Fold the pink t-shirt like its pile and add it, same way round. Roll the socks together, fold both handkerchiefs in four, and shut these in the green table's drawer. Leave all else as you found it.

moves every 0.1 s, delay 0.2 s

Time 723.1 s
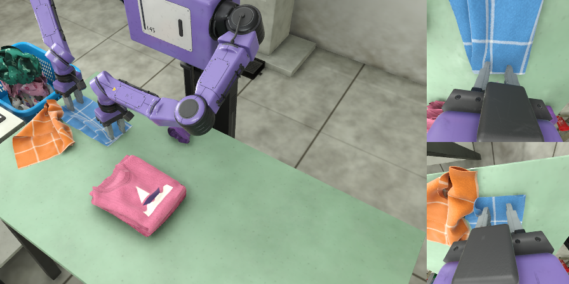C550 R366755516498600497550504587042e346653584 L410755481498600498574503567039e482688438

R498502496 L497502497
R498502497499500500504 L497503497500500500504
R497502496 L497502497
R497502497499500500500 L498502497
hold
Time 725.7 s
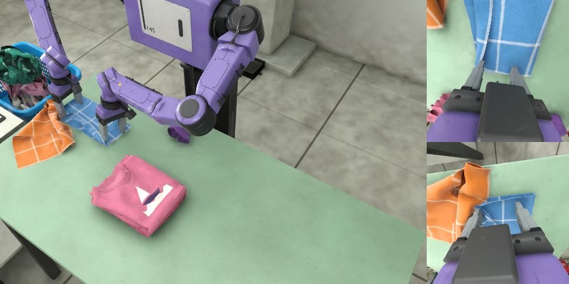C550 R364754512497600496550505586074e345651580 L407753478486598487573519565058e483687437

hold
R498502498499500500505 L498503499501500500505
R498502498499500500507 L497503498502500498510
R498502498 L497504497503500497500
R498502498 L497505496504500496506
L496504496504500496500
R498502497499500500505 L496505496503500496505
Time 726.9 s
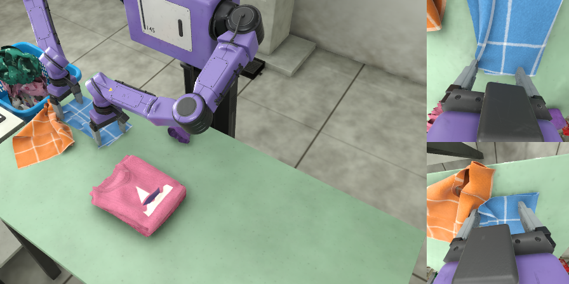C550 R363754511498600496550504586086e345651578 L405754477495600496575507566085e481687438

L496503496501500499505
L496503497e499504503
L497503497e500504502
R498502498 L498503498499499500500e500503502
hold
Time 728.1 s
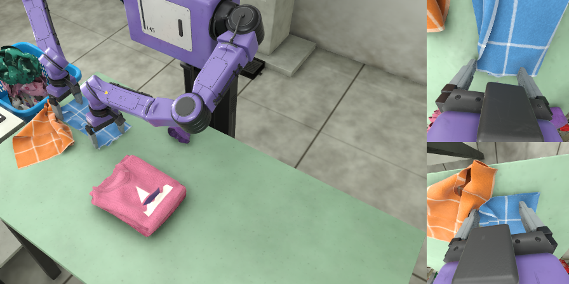C550 R363754510497600496550505586089e344650578 L404754475497600498574504567094e479687439

R500477499 L499479498e500491495
R500477499 L499479498
R500481499 L500483498
R499488499 L499489499
hold
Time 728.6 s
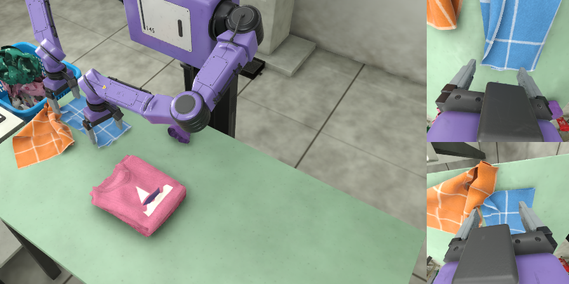C550 R362745510497600495550506586089e346651585 L403746474496600497574505567094e479683437

hold
hold
hold
R506501500500500499488 L504499500501499500487
R512502500500500499475 L508498499501498499474
R518504500 L512498498501497499500
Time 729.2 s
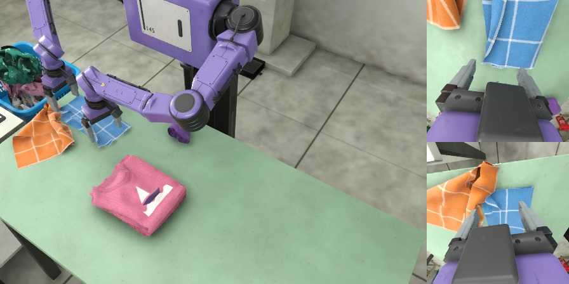C550 R362744510497600495550506586089e347651586 L403745474497600497574504567082e479682436

R521505499501500500463 L515498498501496499486
R523506499 L516498498501495499500e512500493
R522505499e496495482 L516497498501495499500e513501493
R515504499e498508494 L512498498
Re500518506
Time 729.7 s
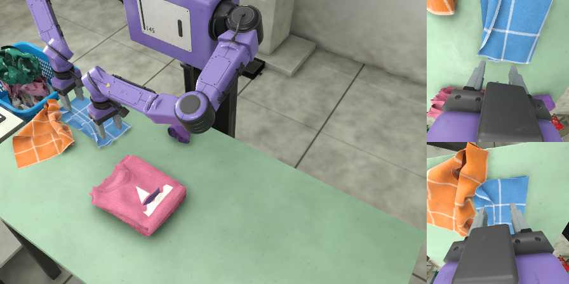C550 R371746509498600496550504586052e345648578 L410744473498600499570502572054e484681433

Re501522514
Re502520513
Re503518512 Le500501500
Re503515510 L500500500
Re503513508 Le500501501
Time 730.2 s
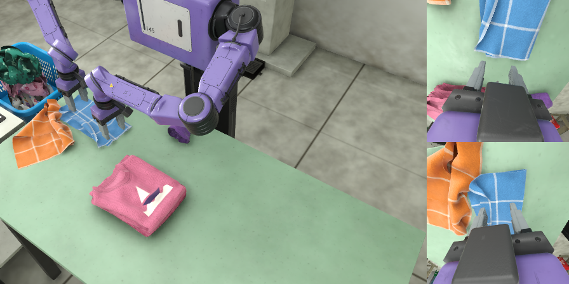C550 R373746509498600496550504586052e345656582 L411744473498600499569502572054e485682432

Re503512507
hold
Re503510506
hold
Re504512506
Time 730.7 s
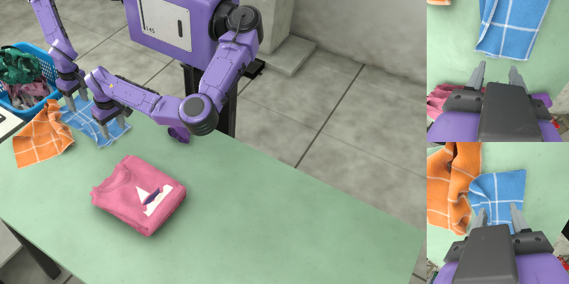C550 R373746509498600496550505586052e346661584 L411744473498600499569502572054e485682433

hold
Re503510506
hold
Re503510505
hold
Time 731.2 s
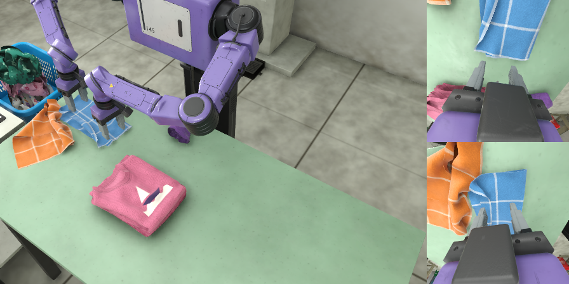C550 R373746509498600496550504586052e348665587 L411744473498600499569502572054e485682433

Re504512506
hold
Re504511505
Re505513505
Re505513506
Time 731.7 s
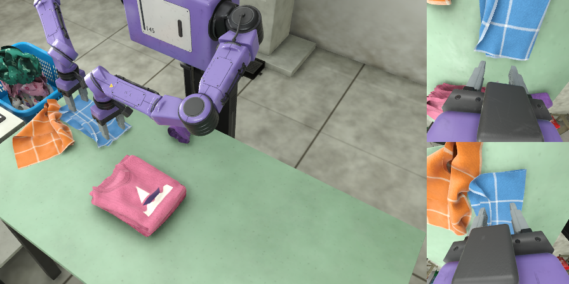C550 R373746509498600496550505586052e349669588 L411743473498600499569502572054e485682433

R503501500500500500487e505513504 L502499500500499500487
R509504499e506519502 L507499500501498499500
R513505500500500500483e510527503 L511498499501497499476
R512505500e512528505 L512498498501497499500
R507503501e510520505 L509498498
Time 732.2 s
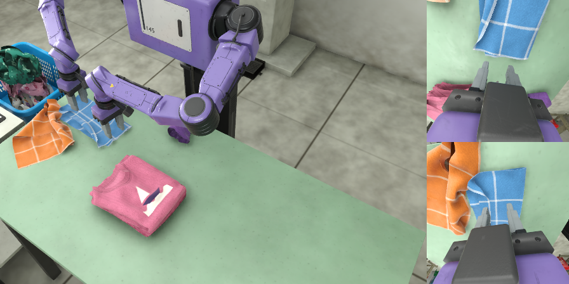C550 R376747509498600496550504586027e352677590 L413743473499600500568501574030e486682432

Re506511503
hold
hold
hold
hold
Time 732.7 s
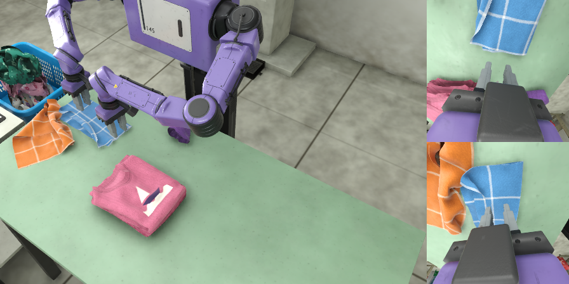C550 R377748509498600496550504586027e355683591 L415743473500600500566500575030e488681431

R501501500500499500500
R501502499500497500497e498498498
R501504499500496500500e498498497
R500505498500495500500e497497496
R500506499501496500500e498500497
R500506499500496500500e499500497
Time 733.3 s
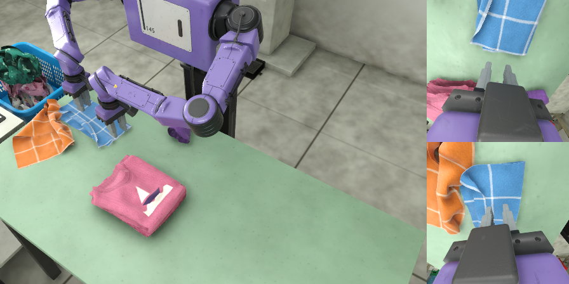C550 R378749509498600496546504589024e354682590 L415743473500600500566500575030e488681431

R501507500e499499497
R501507500500498500500e498498498
R501508500e498499497
R500508500e499500497
R500508500e499500498
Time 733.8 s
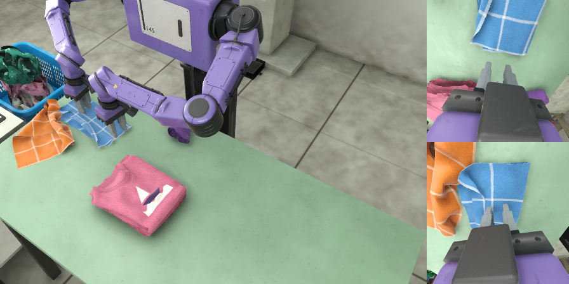C550 R378753509498600496543504590024e353682589 L415743473500600500566500575030e488681431

R500506500500500500503e499499498
R500504499e498498498
R500502499500500500504e498498497
R499502498e498499497
R499502498500500499504e498498496
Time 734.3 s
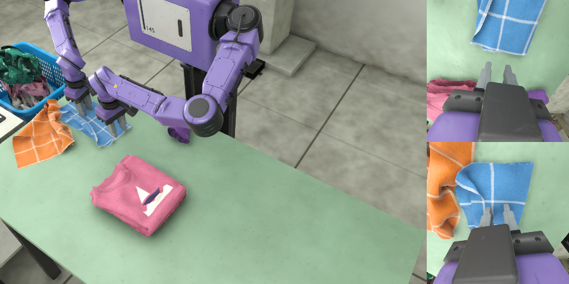C550 R378755508498600497542504590031e352682588 L415743473500600500566500575030e488681431

R499502497e498499496
R499502497500500500504e498499496
R499502497e498499496
R498502497500501500504e498498495
R498502496e499500497 L500500500
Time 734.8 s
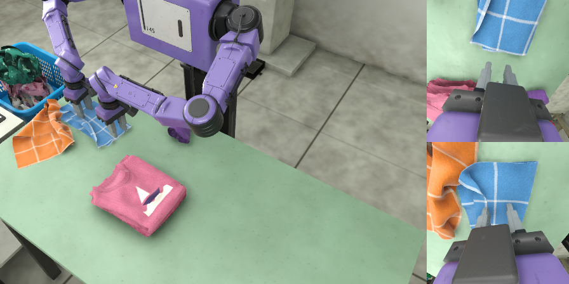C550 R377755507499600497542503591039e351681586 L415743473500600500566500575030e488681431

R498502497500500500503
R499502497
R499502497
hold
hold
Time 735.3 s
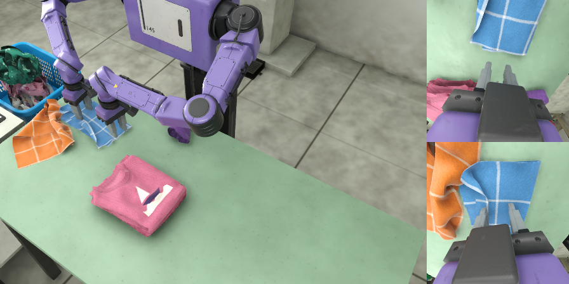C550 R377755506499600498542502591046e351681585 L415743473500600500566500575030e488681431

hold
R499499500
R499497500
R499494499e497493500
R500492499e496491499
R501489500e496491500
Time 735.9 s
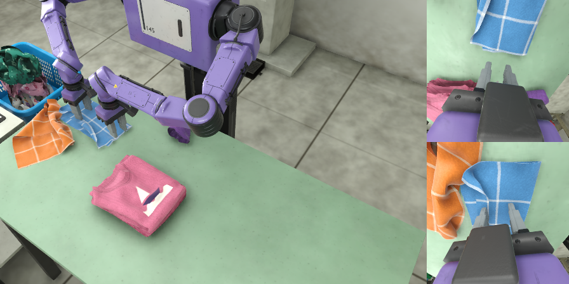C550 R376754506499600498542503590046e351680585 L415743473500600500566500575030e488681431

R501488500
R500488500
R499488500
R500488500
R499487500
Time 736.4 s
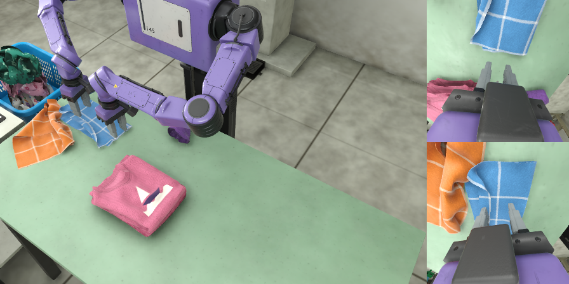C550 R376749506499600497542503591046e349677585 L415743473500600500566500575030e488681431

R496487500500498500500
R491486501500495500497
R485485501500491500500
R480484501501488500500
R476483502501485500500
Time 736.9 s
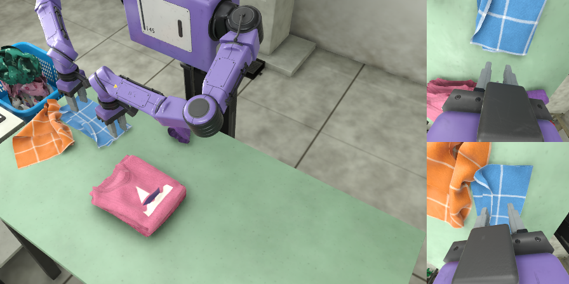C550 R374743506499600497537503593043e349673586 L415743473500600500566500575030e488681431

R473483502501482500497
R470482501501480500500
R467482501501479500500 L499500501
R466483501501478500500 L498501502
R466483501501478500497 L497501502
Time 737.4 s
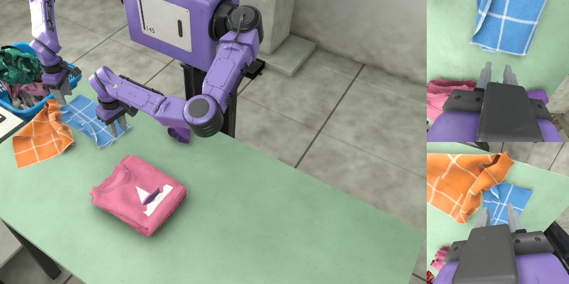C550 R361735507499600498510502599040e349666590 L415743473500600500566500575030e488681431

R467484500501477500500 L497501503
R469485500501478500500 L497501504
R472488499501478500500 L496501504
R475489498501480500500 L495501504
R479492497501482500500 L495501504
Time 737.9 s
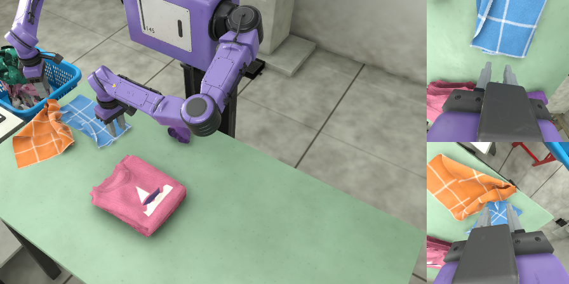C550 R347728507500600499476501597037e349663591 L414743474500600500566500575030e486681432

R484493496500483500497 L494501505500500500497
R489496495500485501500 L494502506
R492497495500487501500 L494502506500501501500
R496498496500491500500
R499499498500496500500 L498500502
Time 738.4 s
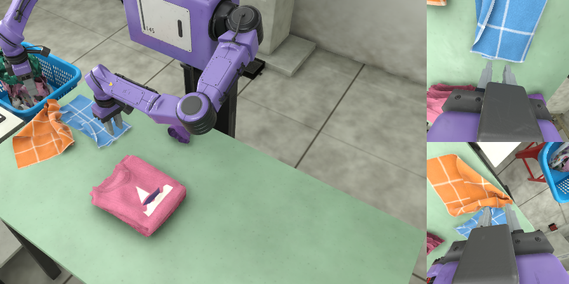C550 R339725505500600500451500587034e348664588 L411744476500600500566500575027e483681434

hold
hold
hold
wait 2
R498499498500495500500e499498499 L498501502
R496499496500490500500e498497496 L495502505
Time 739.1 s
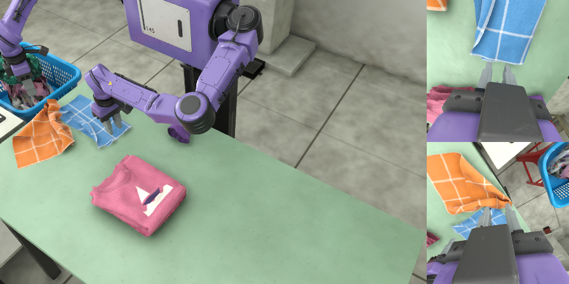C550 R339725505500600500448500586034e348664588 L410744477499600500567501574027e483681434

R494498494500486500500 L493502507499501500500
R494499494500485500500 L492502507
R494499494500485500500 L492502507
R495499494500485500500 L492502507
R495498494500485500500 L492502508
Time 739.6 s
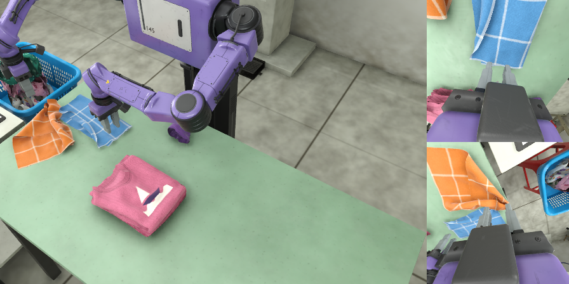C550 R337724503500600500433500574034e347664586 L408745480499600499568501574027e479682436

R495498495500485500500 L492502508500501500500e492505508
R495498495500485500500 L491502508
R495498495500486500500 L491502508500501501500
R495498494500486500500 L491502508
R496499494500486500500 L492503509
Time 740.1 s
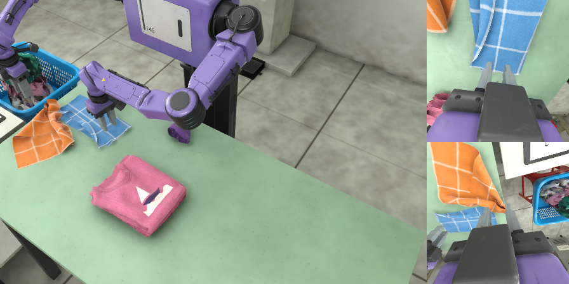C550 R334724500500600500417500556034e346666583 L404746483499600499568501573027e475683440

R497499495500485500500 L492503508499501500500
R496499495500486501500 L491503508499501500497
R496499496500486501500 L491502508
R496499496500487500500 L491502508e493504509
R497499496500487500500 L492502508500501501500
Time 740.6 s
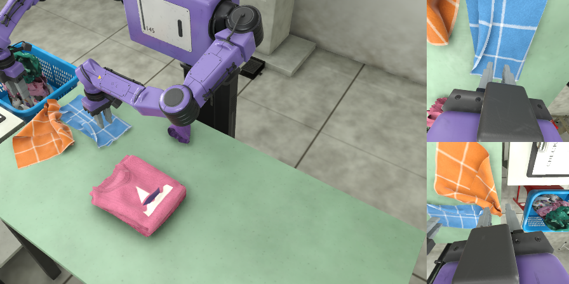C550 R332723498500600501407500537034e346667580 L400747487499600498569502572024e471683443

R497499495499488500500 L492503508
R497499496499488500500 L492502508
R497499496500489500500 L492502508
R497499497500490500500 L492502507
R498500497500490500500 L492502506500501500500
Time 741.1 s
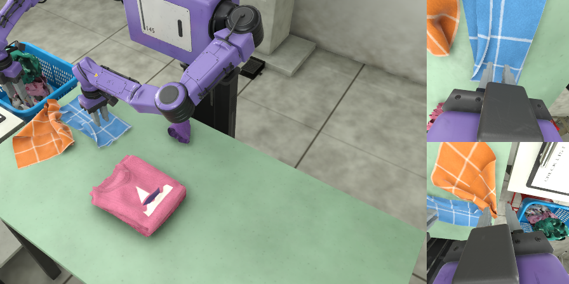C550 R331723496500600500402500518034e345667579 L396748491498600498570503572024e468684447

R498500498500491500500 L493502506
R499499498500491500500 L493502506
R499499498500492500500 L494502507499501501500
R499500498500493500500 L494502506e497504507
R499500499500494500500 L495501506
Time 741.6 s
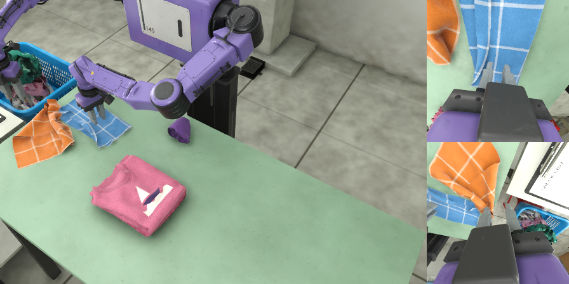C550 R330723495500600500400500504034e345668577 L393749493498600498570503571024e465684451

R499500499500495500500 L495501504
hold
L498500501
hold
hold
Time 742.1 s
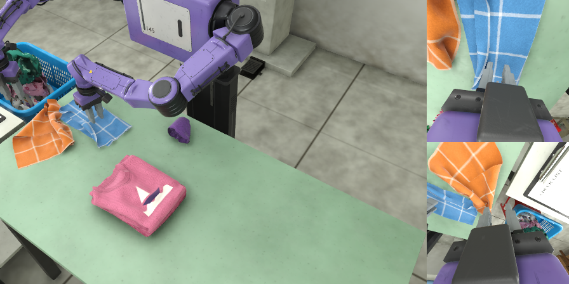C550 R329723495500600500400500497034e345668577 L391750495497600497571504571024e463685453

hold
L501503500
L502506501
L502508501
L502509501
L501509500
L501509501
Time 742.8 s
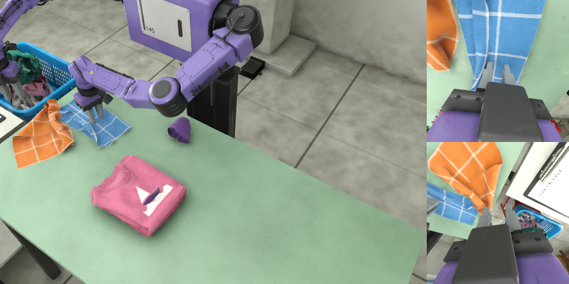C550 R330723495500600500400500497034e345668577 L391752495497600497571504571024e464686453

L501507500
L501505500500500500503
hold
L500502499500500500503
L499502498
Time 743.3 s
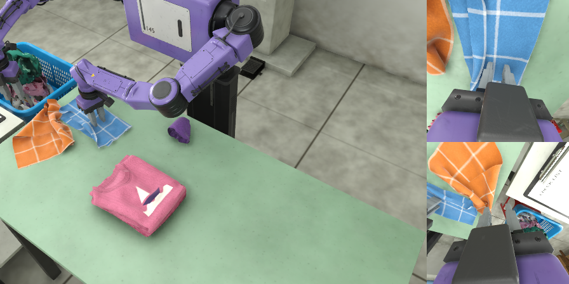C550 R330723495500600500400500497034e345668577 L391755496497600497571504571027e464686454

L498502498501500500504
L498502497
L498502497500500500504
L498502496e500504502
L498502496499500500504
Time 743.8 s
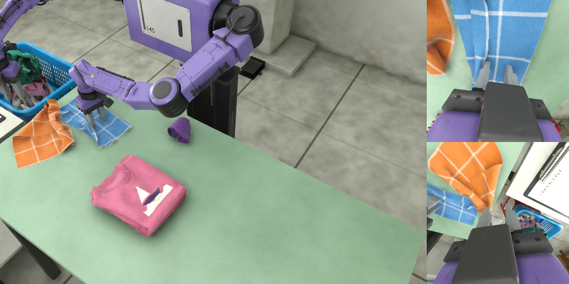C550 R330723495500600500400500497034e345668577 L391755495498600498571503571038e464686454

L497502497
L497502497500500500504
L498502497
R500500500 L498502497
hold
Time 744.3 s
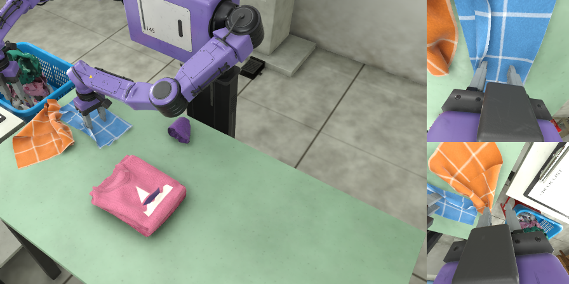C550 R330723495500600500400500497034e345668577 L390755494498600499571502571046e463687455

hold
L500502498499500501500
hold
hold
L499501498498500502505
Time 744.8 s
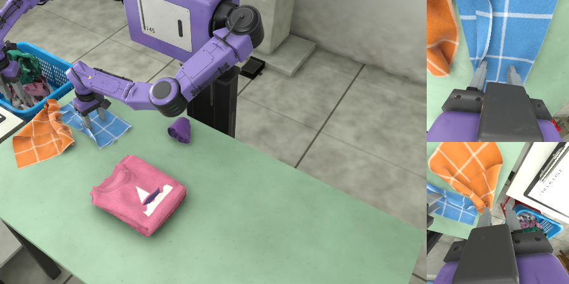C550 R330723495500600500400500497034e345668577 L389755494498600499571502570046e463687455

L499501497497500503509
L498500497496500504500
L498500497495500504505
L497500496495500504500
L497500496496500504505
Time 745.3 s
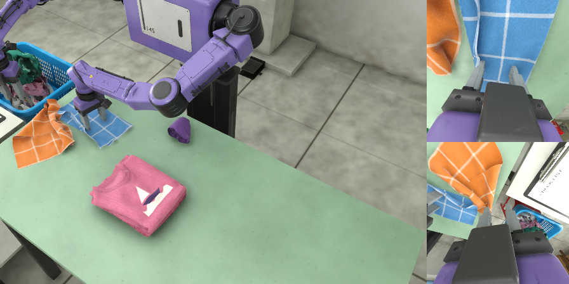C550 R330723495500600500400500497034e345668577 L389754493495600496571507570060e464686454

L497501496
L498502496498499502505
L498502496499499500500
L498503496500500499504
L497503496501500499500
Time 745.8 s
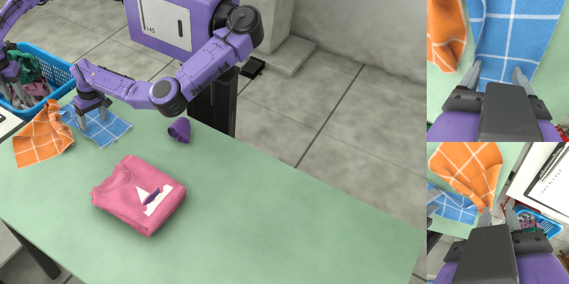C550 R330723495500600500400500497034e345668577 L388753492491599492570512570070e463685454

L497503496501500499505
L497503496501500499500
L497503496501500499505
L497503496501500499500
L497503496501500499504
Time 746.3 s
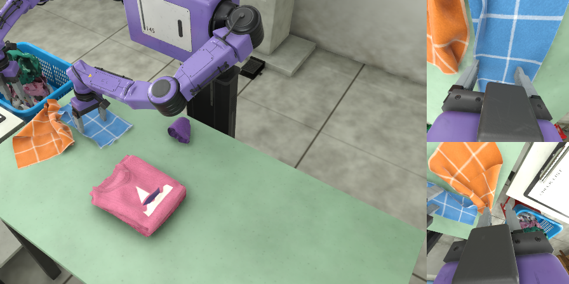C550 R330723495500600500400500497034e345668577 L387754491494600494571508570085e463685454

L497503496501500499500
L497503496501500499505
L497503496501500499500
hold
hold
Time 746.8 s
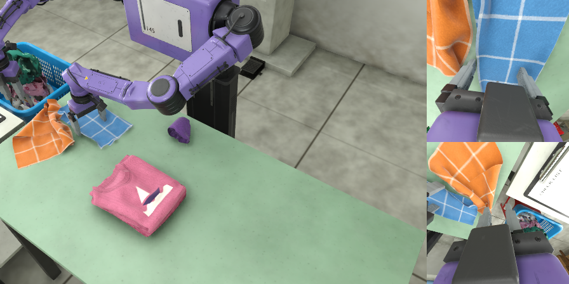C550 R330723495500600500400500497034e345668577 L386754490497600497571504571094e462685456

hold
hold
L499498498e501502500
L499495498e501501499
L500490499e500498498
L500487500e501495496
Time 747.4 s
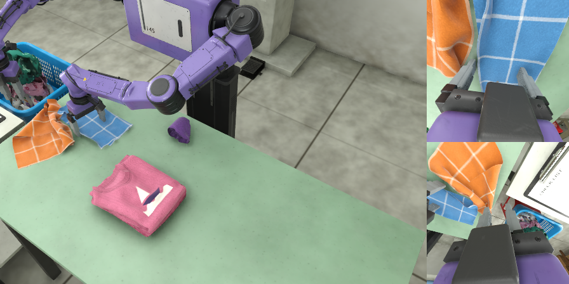C550 R330723495500600500400500497034e345668577 L385754489497600498571503571094e462686456

L500486500
L500488500
L500491500
L500495500500500500495
L501498500500499500500
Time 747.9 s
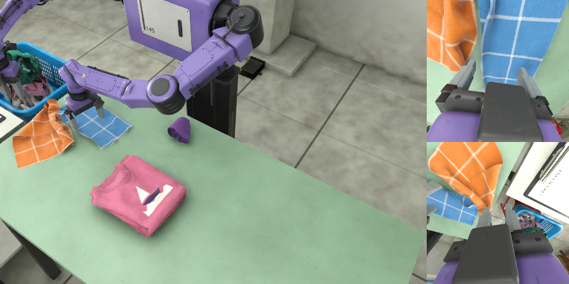C550 R330723495500600500400500497034e345668577 L385749489497600497571504571094e462683454

L501499501500497500497
L501500501500495500500
L500500501500494500497
L500500501501492500500
L500500502501491500497
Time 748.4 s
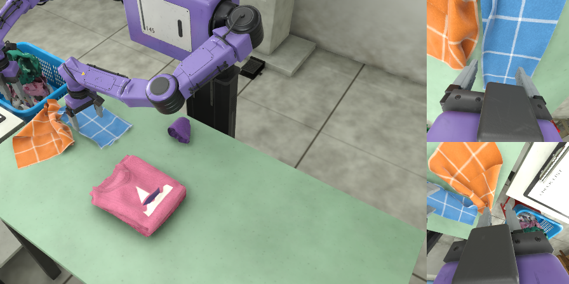C550 R330723495500600500400500497034e345668577 L385748490497600497568504573083e462683454

L500500502500489500500e500502502
L500500503500487500496
L500500503500486500500
L501500503501484500497
L501500503501483500500
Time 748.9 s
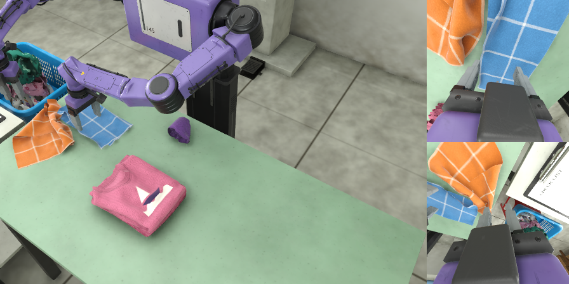C550 R330723495500600500400500497034e345668577 L385748490497600497555504584076e461683455

L500500503501482500497e499500502
L500500503500481500500
L500500504500480500496
L500500504501479500500
L500500504501478500497e499500502
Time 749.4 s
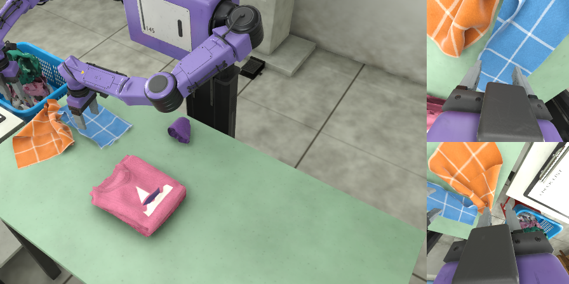C550 R330723495500600500400500497034e345668577 L385748492498600497529503596066e460682455

L501500504501477500500e499501502
L501501504501477500497e499501502
L501500504501477500500e498498501
L500500503501477500497e498498501
L500500503500477500500
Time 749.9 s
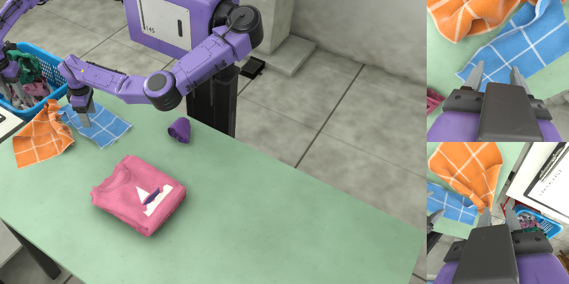C550 R330723495500600500400500497034e345668577 L385748494499600498495502600060e460682456

L500501504500477500496
L501500504501478500500e499499501
L501500504501479500497e499500501
L501500504501479500500e499500501
L500501504501480500497e498499502
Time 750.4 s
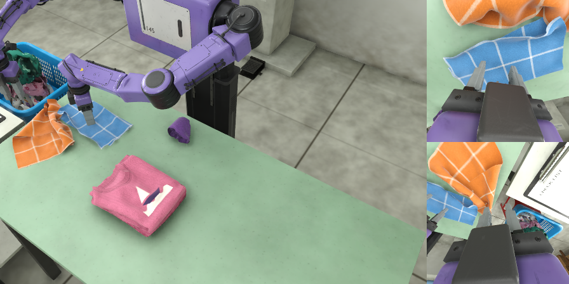C550 R330723495500600500400500497034e345668577 L385748495500600499460501592050e459681457

L500500503500481500500e500499501
L500500503500482500496
L501500503500484500500
L500500503501485500497
L500500503501486500500
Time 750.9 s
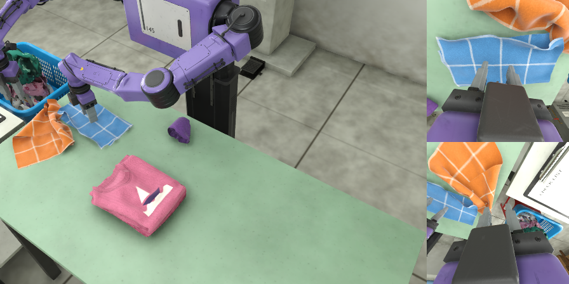C550 R330723495500600500400500497034e345668577 L385749497500600499434501575043e458680457

L500500502501488500500
L501500501500492500500
hold
hold
L500500500
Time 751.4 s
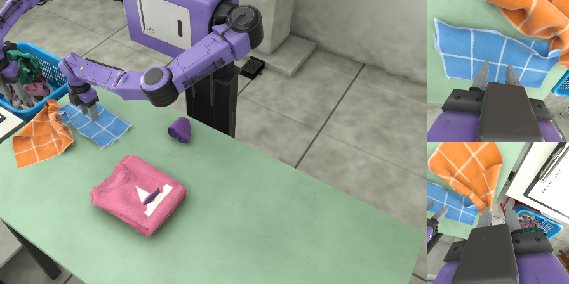C550 R330723495500600500400500497034e345668577 L386749498500600500421500562040e458679457

hold
L500501501
L500504501
L500507501e501507503
L500509501
L500510501
L499510500
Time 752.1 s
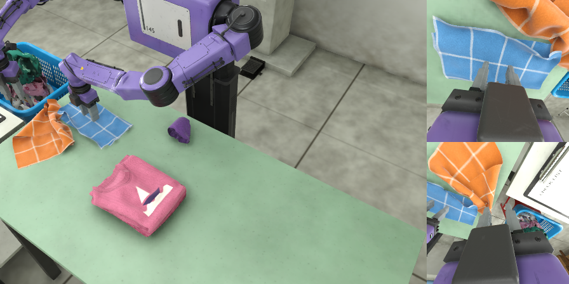C550 R330723495500600500400500497034e345668577 L385750498500600500421500562040e458681458

L500509500
L500507501
L500506501
L500504500
L500503500
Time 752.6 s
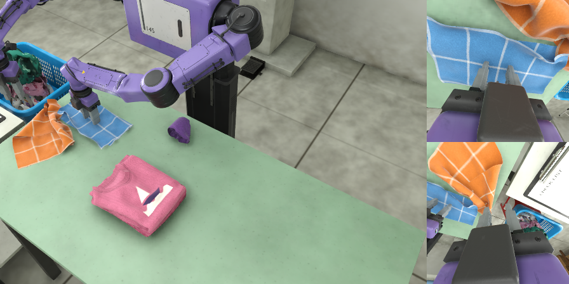C550 R330723495500600500400500497034e345668577 L385754498500600500421500562040e458682460

hold
hold
L500503500500500500494
hold
hold
hold
